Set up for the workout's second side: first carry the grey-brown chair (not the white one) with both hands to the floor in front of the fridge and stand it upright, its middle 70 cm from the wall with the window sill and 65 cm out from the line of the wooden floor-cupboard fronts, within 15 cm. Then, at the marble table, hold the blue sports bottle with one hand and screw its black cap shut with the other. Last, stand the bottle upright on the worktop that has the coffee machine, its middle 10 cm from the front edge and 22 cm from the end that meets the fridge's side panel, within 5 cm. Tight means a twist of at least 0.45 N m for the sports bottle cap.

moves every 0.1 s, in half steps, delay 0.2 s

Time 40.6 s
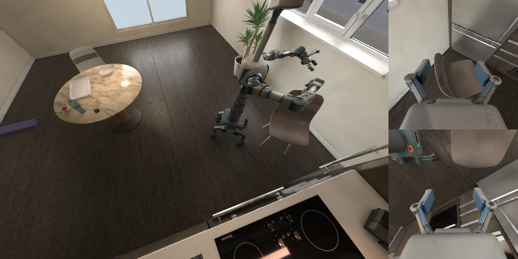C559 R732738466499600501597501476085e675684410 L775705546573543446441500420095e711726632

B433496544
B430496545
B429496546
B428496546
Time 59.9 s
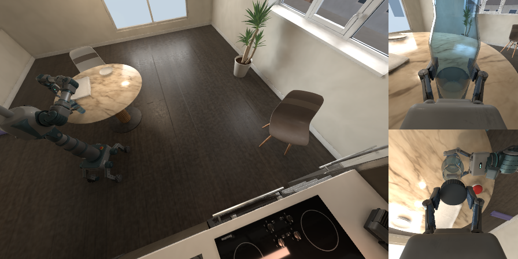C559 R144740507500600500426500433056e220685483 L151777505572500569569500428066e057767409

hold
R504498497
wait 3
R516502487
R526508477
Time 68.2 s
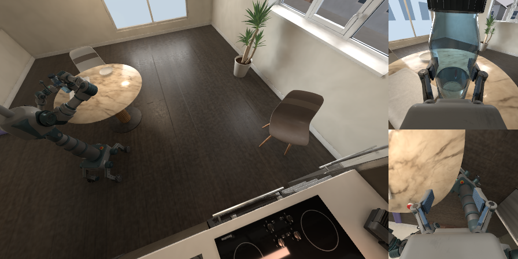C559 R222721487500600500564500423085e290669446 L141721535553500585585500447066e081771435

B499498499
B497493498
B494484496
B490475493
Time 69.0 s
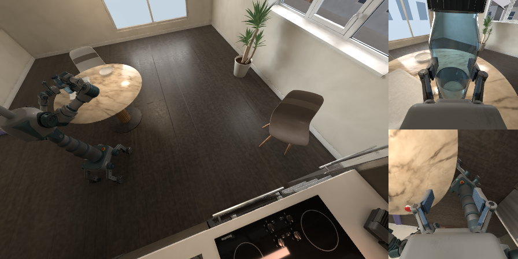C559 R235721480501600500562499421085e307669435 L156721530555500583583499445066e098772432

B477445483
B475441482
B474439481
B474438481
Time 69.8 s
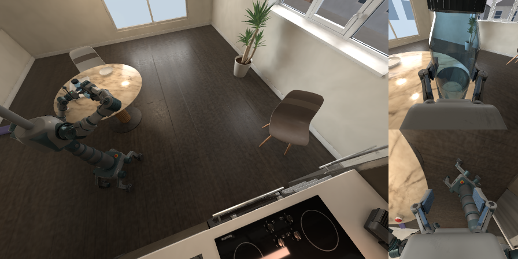C559 R295721449500600500553500415085e361669397 L222721507564500577577500436066e153771415

B478447484
B480452486
B483458487
B486465489
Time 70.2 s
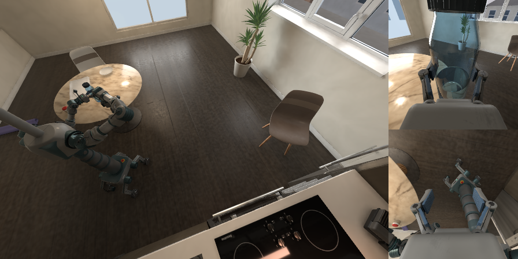C559 R326721429499600500548500412085e384669377 L256721491568500573573500432066e177771405

B488472491
B491479494
B495488497
B499495498
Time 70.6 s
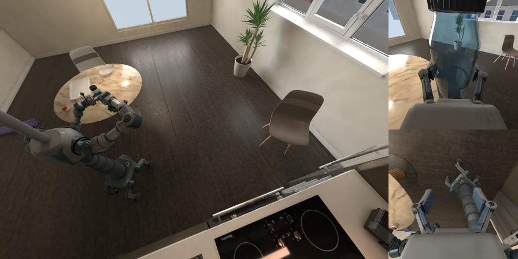C559 R339721420500600500546500411085e396668366 L271721484570500571571500430066e190771399

B503497496
B508494493
B513489488
B517484483
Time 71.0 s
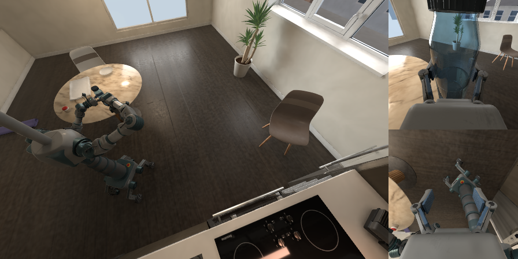C559 R341721419500600500545500411085e399668365 L273721484571500571571500429066e193771401

B521480479
B525476474
B528473470
B532470466
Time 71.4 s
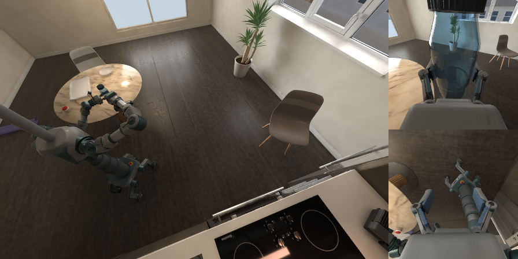C559 R358721420500600500538500408085e412669361 L295721490576500566566500424066e209771412

B536467462
B539464459
B541461456
B544457453
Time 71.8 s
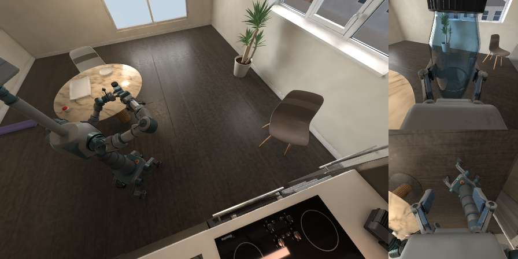C559 R385721421500600500528500404085e432669356 L330721497582500557557500418066e236771430

B546455450
B548453448
B550451446
B551450446
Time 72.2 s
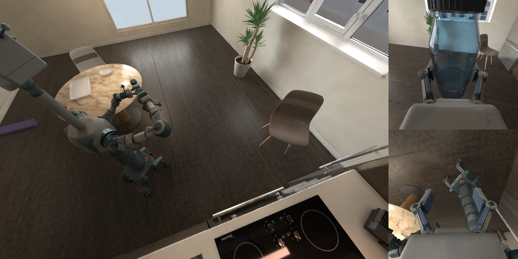C559 R420721416500600500513500401085e457669345 L378721500590500543543500410066e274771447

B551450445
B551449444
B551449444
B551450445
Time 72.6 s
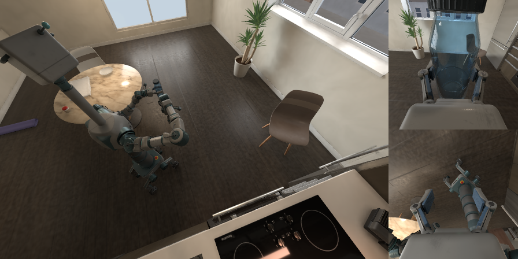C559 R459721405500600500496500400085e483669328 L431721495596500527527500404066e320771460

B551451446
B550451447
B548453448
B546455450
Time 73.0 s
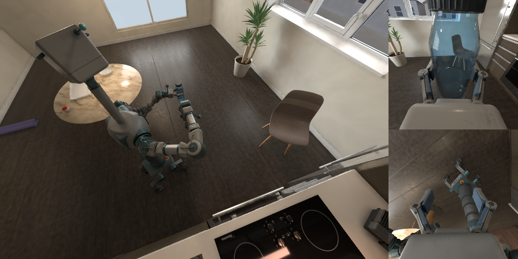C559 R490721390500600500481500402085e505669308 L476721483599500513513500401066e367771465

B543457453
B541460456
B539463459
B535466462
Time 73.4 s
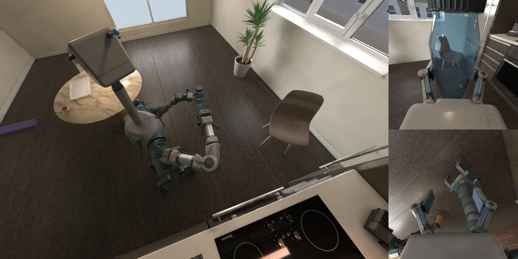C559 R520721369500600500467500406085e522669288 L520721463600500498498500400066e408771463

B532470466
B529473470
B525477474
B520481478
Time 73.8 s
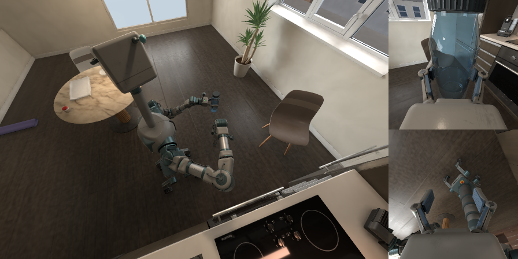C559 R542721349500600500455500411085e532669271 L553721443599500486486500401066e437771458

B516485482
B512489487
B507494493
B503498497
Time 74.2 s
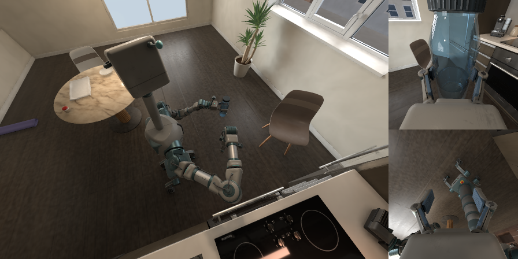C559 R550721340500600500451500413085e536668263 L566721433598500481481500402066e452771454

B504501496
B508503491
B514505484
B521507477
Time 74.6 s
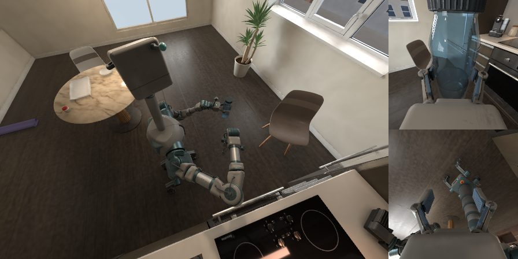C559 R551721339500600500449500414085e537668262 L569720431598500479479500402066e456771455

B528509471
B534511465
B539513459
B544514453
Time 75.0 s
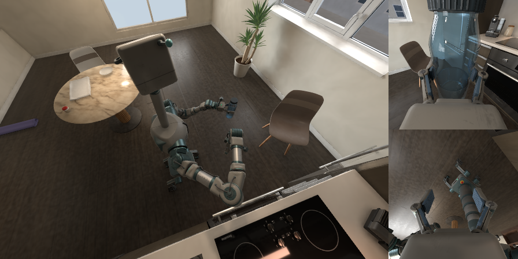C559 R558721337500600500443500418085e538669261 L583721428596500471471500404066e475771460

B549516448
B554517443
B557517439
B561518436
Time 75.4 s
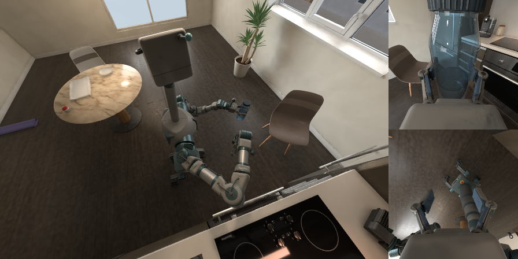C559 R573721332500600500429500429085e539669260 L613721417589500455455500411066e508771467

B564519433
B566520431
B567520429
R498498498 B568520428
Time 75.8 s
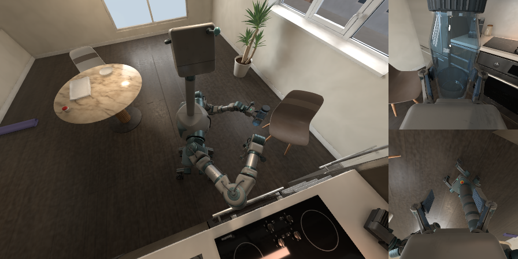C559 R587721324500600500418500443085e542669259 L642721400580500440440500420066e553771467

B569520427
B569520427
B568519429
B566519430
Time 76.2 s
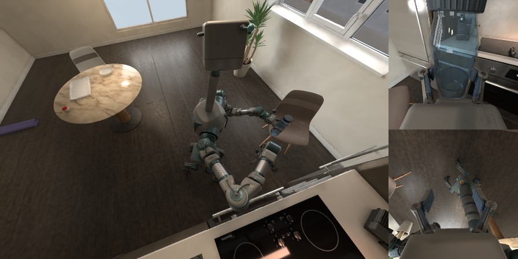C559 R604721308500600500406500465085e543669257 L676721369563500422422500437066e601771457

B564519432
B562519435
B559518438
B555517442
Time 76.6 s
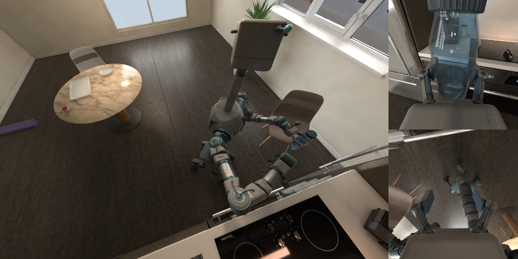C559 R615721292500600500401500485085e544669254 L697721336545500411411500455066e643771438

B551516446
B546514451
B540513457
B535511462
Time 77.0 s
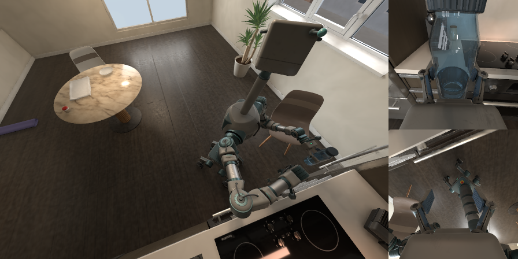C559 R620721279500600500400500500085e545669252 L709721310531500405405500469066e673771417

B530510468
B524508475
B518506481
B511504487
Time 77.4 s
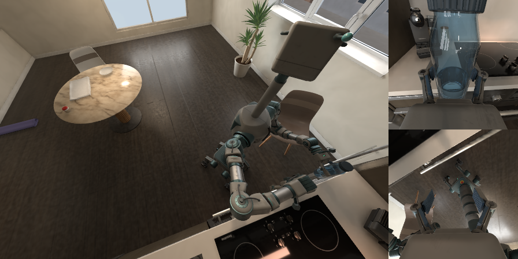C559 R623721269500600500401500511085e545669251 L714721290521500402402500479066e689771403

B505502494
hold
hold
hold
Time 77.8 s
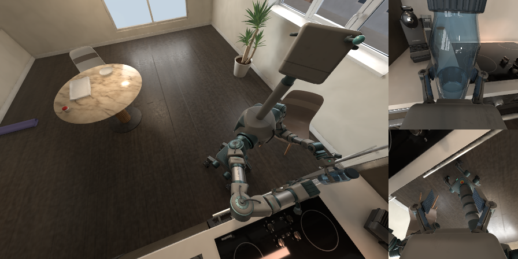C559 R623721266500600500401500515085e545669251 L715721285517500402402500483066e693771399

hold
hold
hold
L519498490
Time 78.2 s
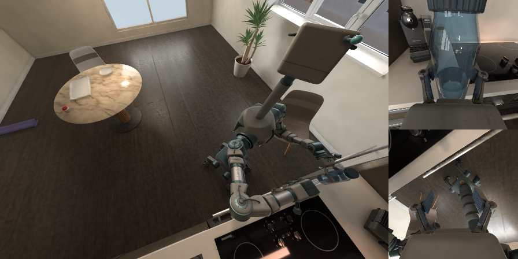C559 R623721266500600500401500514085e545669251 L715721285517500402402500483066e693771399

L538502474
L554504463
L565506457
L569506456
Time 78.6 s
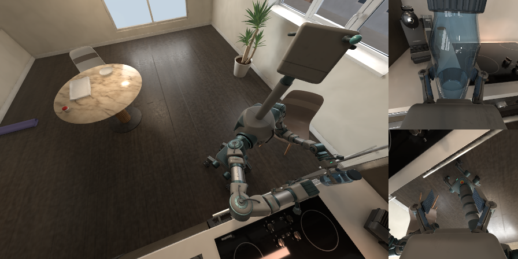C559 R623721266500600500401500514085e545669251 L720722280517500401401500483066e697769396

L569506456
L569504456
L567504459
L554508465
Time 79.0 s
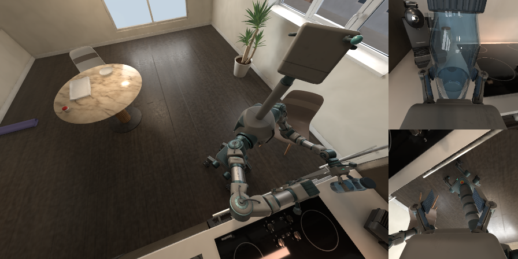C559 R623721266500600500401500514085e545669251 L735724269517500401401500483066e705761389

L540512476
L524516489
L510522498
L500524502
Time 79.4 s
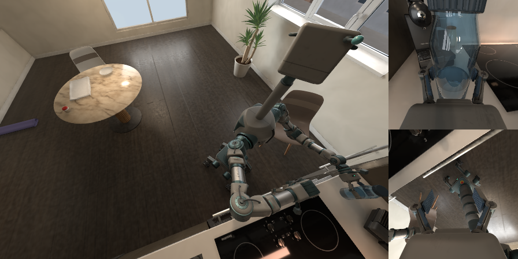C559 R623721266500600500401500514085e545669251 L746728261517500401401500483066e709755386

L498524502500500500530
L499512504
hold
hold
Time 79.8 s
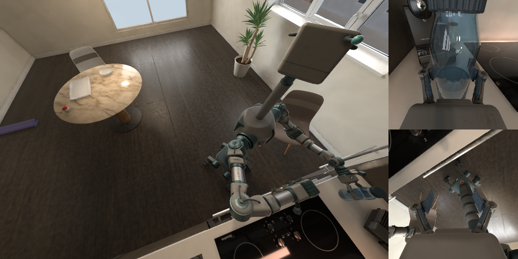C559 R623721266500600500401500514085e545669251 L747733261517500401401500483069e709756387

hold
hold
hold
hold
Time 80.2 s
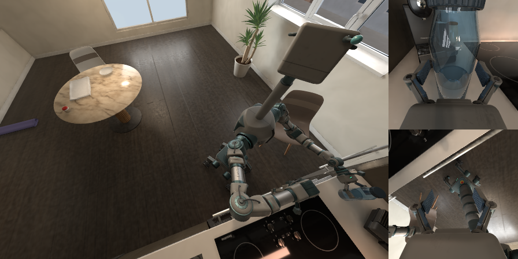C559 R623721266500600500401500514085e545669251 L747734261517500401401500483096e709756387

hold
hold
L498496500
hold
hold
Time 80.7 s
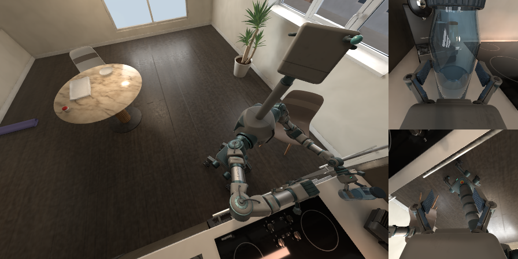C559 R623721266500600500401500514085e545669251 L747734261517500401401500483096e709756387

hold
L494494522
L488490545
L486490568e501514557
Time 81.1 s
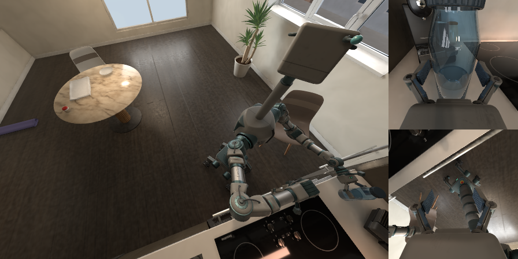C559 R623721266500600500401500514085e545669251 L746733264517500402402500483096e709756388

L483488583e501514571
L482488587e498512576
L483488583e498506574
L486488566e499500559
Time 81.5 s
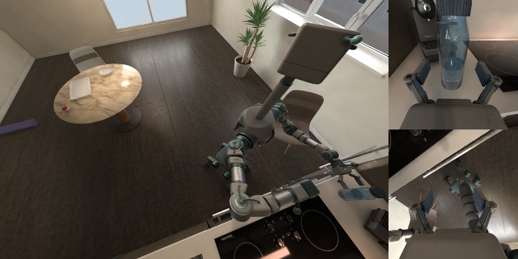C559 R623721266500600500401500514085e545669251 L743732279518500402402500482096e708760403

L489492547e500498543
L494494523
L497496507
hold
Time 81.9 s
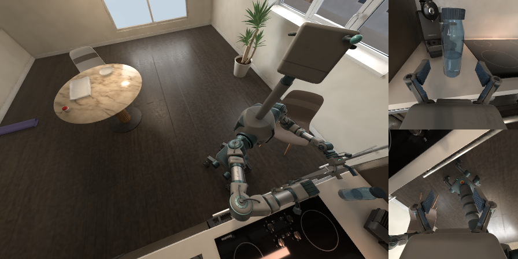C559 R623721266500600500401500515085e545669251 L742730290518500402402500482096e707761413

hold
hold
hold
hold
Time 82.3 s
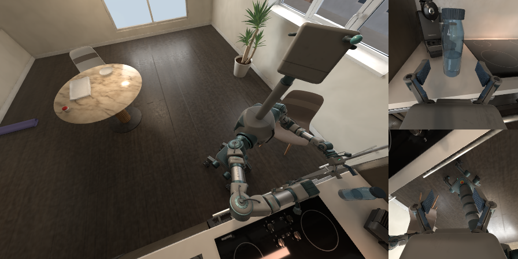C559 R623721266500600500401500514085e545669251 L742730290517500402402500483096e707761413

hold
hold
hold
hold
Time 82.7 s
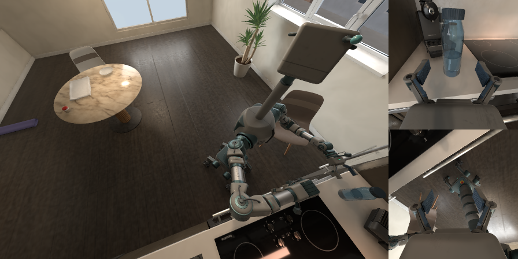C559 R623721266500600500401500514085e545669251 L742730289517500402402500483096e707760413

done
